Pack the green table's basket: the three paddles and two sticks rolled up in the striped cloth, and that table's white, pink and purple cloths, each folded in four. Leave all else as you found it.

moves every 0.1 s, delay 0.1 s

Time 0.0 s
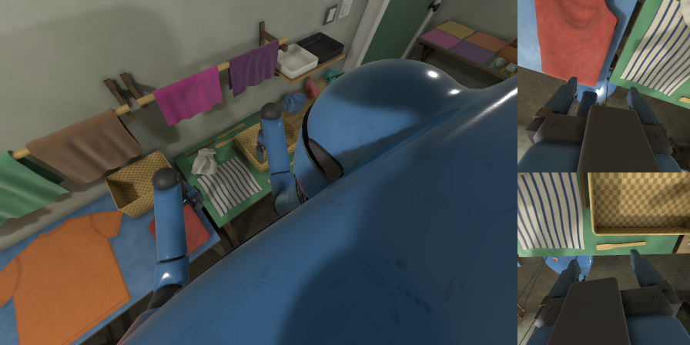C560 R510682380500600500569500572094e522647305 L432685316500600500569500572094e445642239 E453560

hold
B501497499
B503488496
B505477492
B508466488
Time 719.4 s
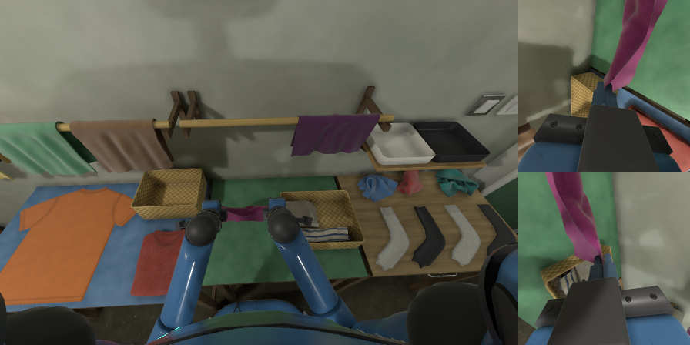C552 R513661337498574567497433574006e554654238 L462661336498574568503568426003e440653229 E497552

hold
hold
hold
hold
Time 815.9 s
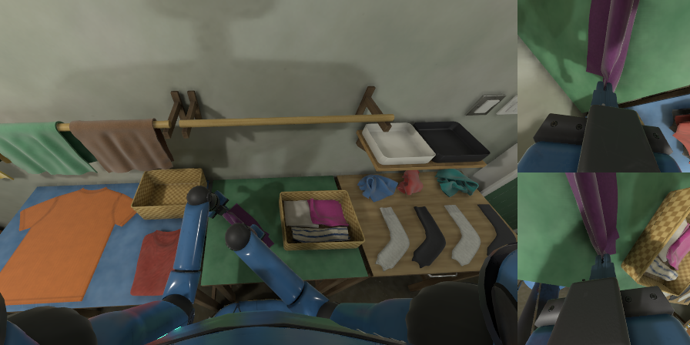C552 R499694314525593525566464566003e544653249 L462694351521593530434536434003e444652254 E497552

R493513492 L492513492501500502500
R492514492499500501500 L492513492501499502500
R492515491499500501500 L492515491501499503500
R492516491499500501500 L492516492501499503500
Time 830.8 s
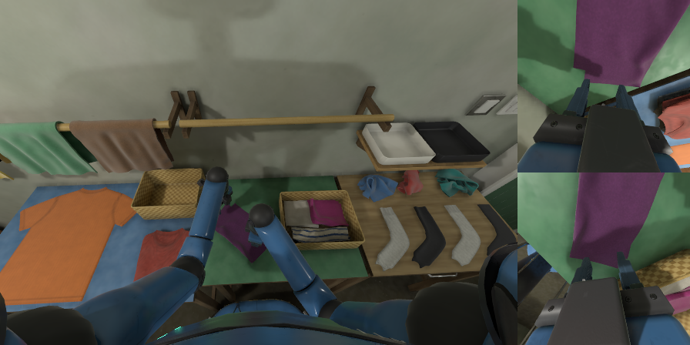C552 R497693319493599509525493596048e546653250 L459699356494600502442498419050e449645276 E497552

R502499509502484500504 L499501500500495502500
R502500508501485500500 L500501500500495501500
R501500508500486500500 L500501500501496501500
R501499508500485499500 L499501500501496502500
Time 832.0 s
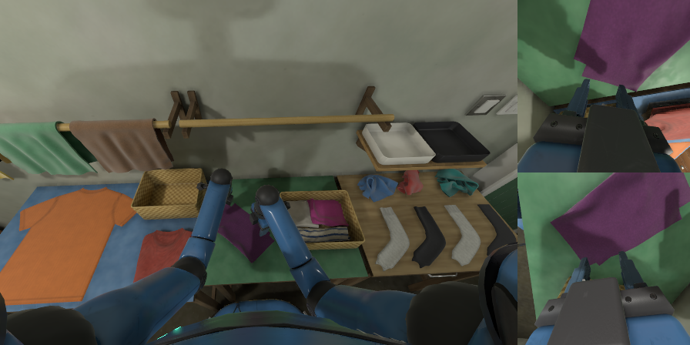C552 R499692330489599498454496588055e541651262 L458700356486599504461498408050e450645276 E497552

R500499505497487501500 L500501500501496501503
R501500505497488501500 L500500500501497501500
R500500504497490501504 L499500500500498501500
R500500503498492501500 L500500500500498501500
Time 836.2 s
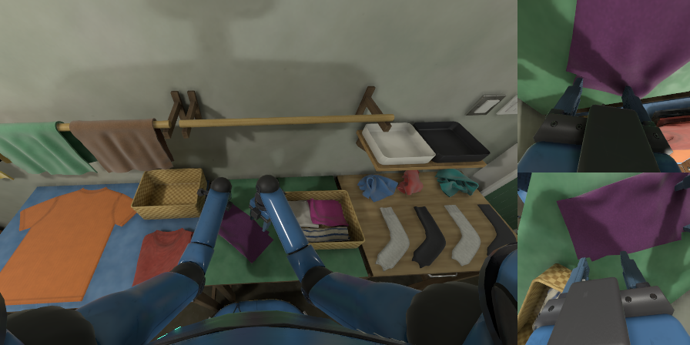C552 R499693334488598488429500570060e539649269 L455709355484599506457499410074e450647273 E497552

L498503499500503500500
L498504498500503501503
L498504498499502501500
L497504498499502500503
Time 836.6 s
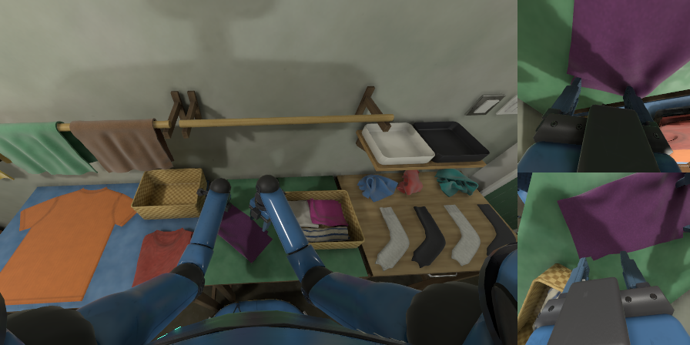C552 R499693334488598488429500570060e539649270 L454709355484598508453499412080e449647273 E497552

L497504498500503500500
L498503498
hold
L499504499
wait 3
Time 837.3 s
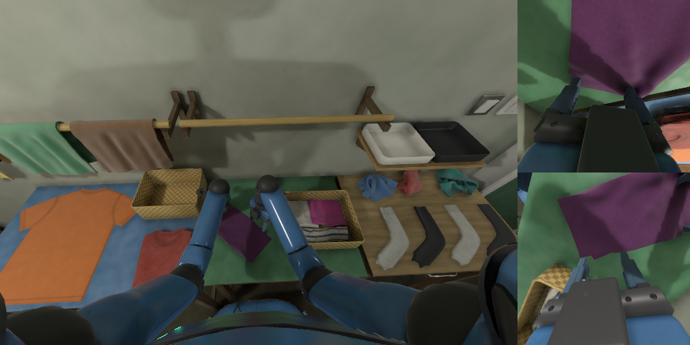C552 R499693334488598488429500570060e539649270 L454709355484598508451499413082e449647272 E497552

L499501498
L499498498499501500497
L499495500
L500492500
L501491500
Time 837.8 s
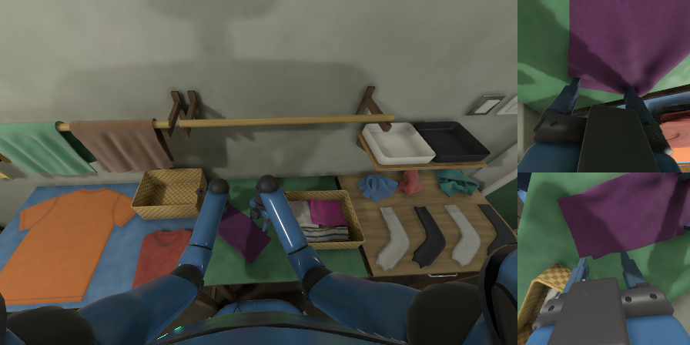C552 R499693334488598488429500570060e539649269 L454709354485599507450499413083e449648271 E497552

L501491500
L501492499501498500500
L501492498501496499500
L502493495501494498500
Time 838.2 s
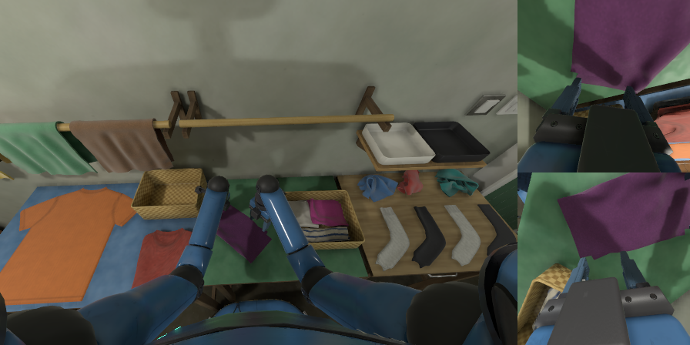C552 R499693334488598488429500570060e539649269 L454704354484598508451499413079e449648271 E497552

L503493494502492498500
L504492492502490497500
L505492490502488496500
L505493489502486496500
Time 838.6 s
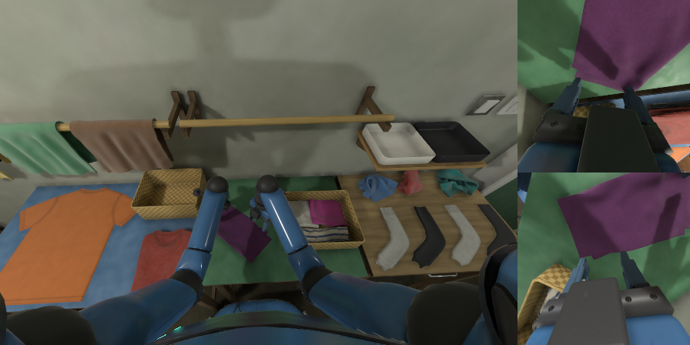C552 R499693334488598488429500570060e539649269 L455701351487599509462503408079e449649268 E497552

R499500500 L505493489502484495500
L506493489502484495500
L506495488502484495500
R499500500 L506495488502484495500
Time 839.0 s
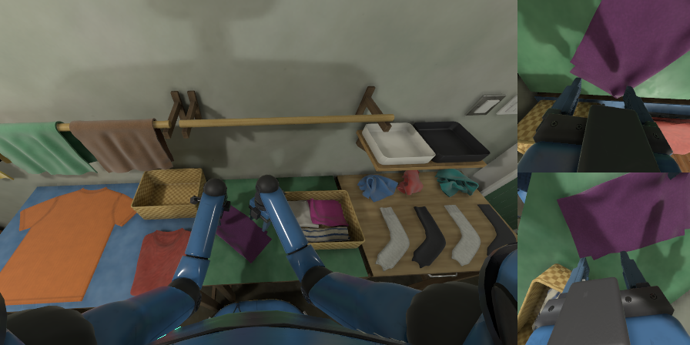C552 R499693334488598488429500570060e539649269 L458698347492599510485508401079e448650263 E497552

L506496488502484495500
R499499501 L506497489502484495500
R498500501500499500503 L505499489501485495497
R497500501 L505499490501486495500
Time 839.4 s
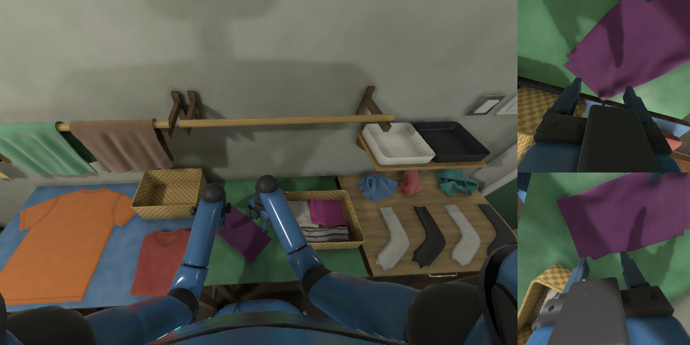C552 R499693334488598488429500570060e539649270 L460696341497599512511512401079e447652257 E497552

R496501502500499500504 L505500490501487495500
R493501502 L506501489500487495500
R490501503500499500500 L506501489500485495500
R487502504499498501500 L505500489500485495500
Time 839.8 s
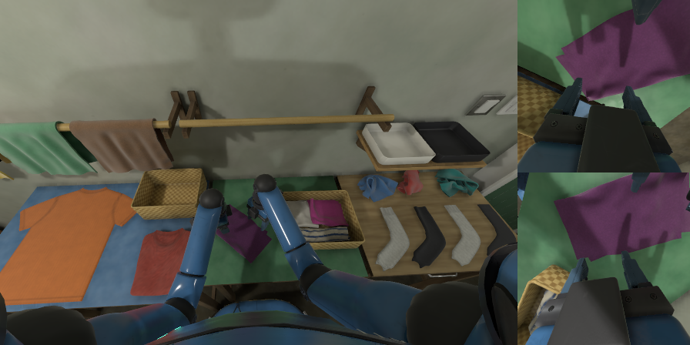C552 R497693335488598487428500569064e537648271 L462696337502599512532511406076e446653252 E497552

R486503505499498501505 L505500488500485494500
R485503506500498501500 L506501489500485494500
R484503505500498501503 L506501490500486495500
R484502505499498501500 L505501490500487495500
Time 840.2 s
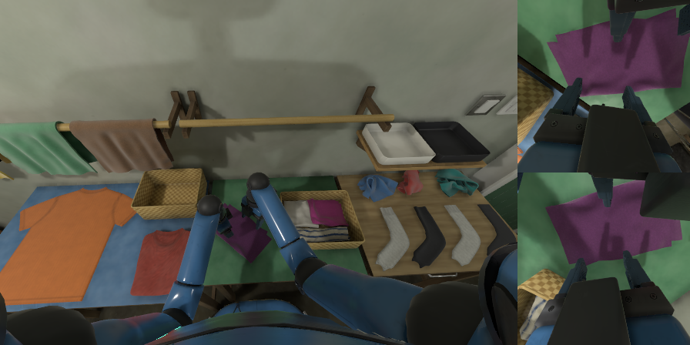C552 R491695337487598486426500567069e534646275 L465696332507599514555507417076e445653247 E497552

R485502505499498501500 L505501490500487495500
R486502505500498500500 L504501491499488496500
R488502504500498500503 L504501492499490496500
R490501504 L503501494500492497500
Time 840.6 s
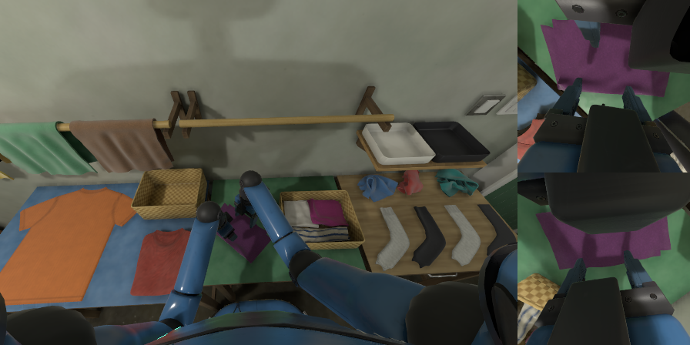C552 R484696339487598484424501565072e530644279 L467697327511598515571503429076e444654242 E497552

R493501503500499501500 L502500496500494498500
L501500497
R499500500500500500500
R500500500
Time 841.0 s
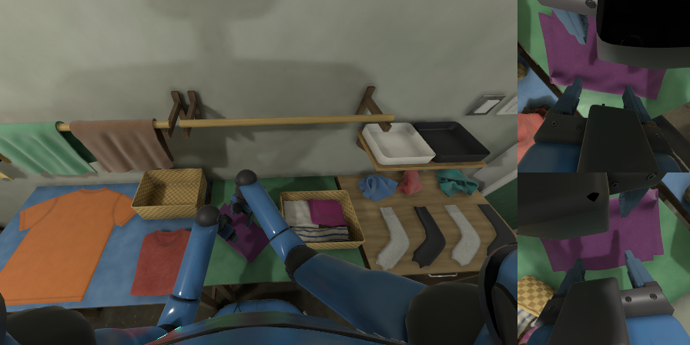C552 R481696341487598484423500563075e529642281 L468697325513598516577500436076e443654239 E497552

hold
hold
hold
R500504500 L501504500
R500510500 L501509500
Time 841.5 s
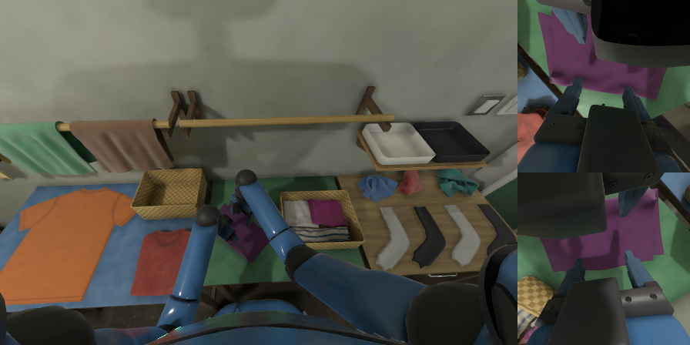C552 R481696341487598484423500564075e528642281 L468697325513598516577500436076e443654239 E497552

R499514501 L501512500
R499515501 L500514501500499499500
R499515501 L500515501
R499515501 L501514500
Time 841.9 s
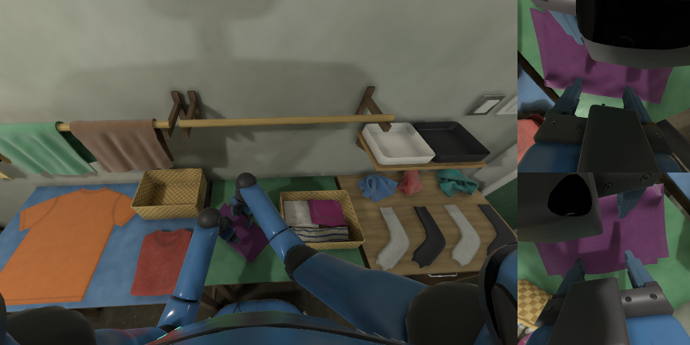C552 R480702341487598484423500564075e528642282 L468702326514598516577499436076e443654239 E497552

R500512500 L501511500
R500509500 L500508501
L500505500500500500497
hold
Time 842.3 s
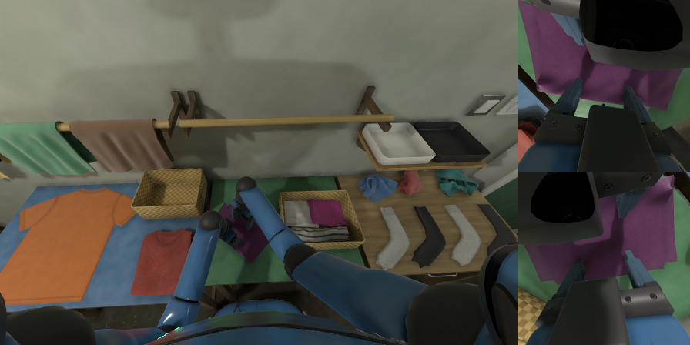C552 R480708341487598484423500564075e528641282 L468708326514598516577499437076e443654238 E497552

R500500500
L500499500500500500508
hold
hold
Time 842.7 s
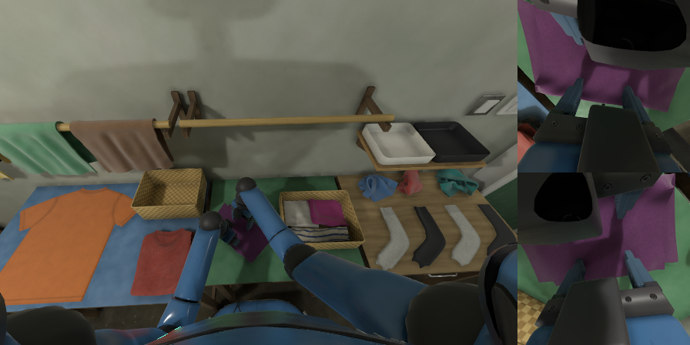C552 R480708341487598484423500564075e528641282 L469708326514598516577499437073e443654239 E497552

hold
L500500500
R500501499 L500501500
R500502499 L500502500
L501502500
R499501500 L501502500
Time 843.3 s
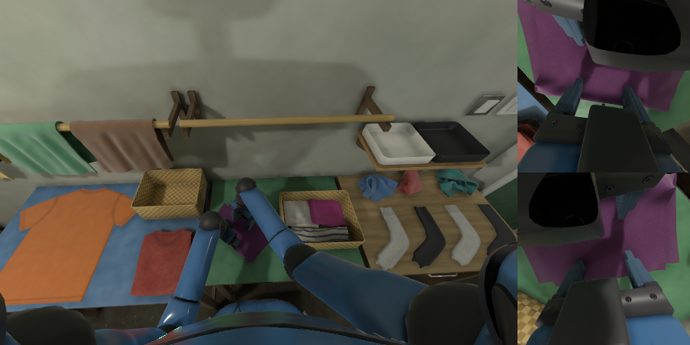C552 R480709341487598484423500564075e528642282 L468709326514598516577499437074e443654239 E497552

L500502500
R500501500500500500490 L500502500500500500490
R500502500500500500490 L500502500500500500490
R500502500500500500490 L500503500500500500490
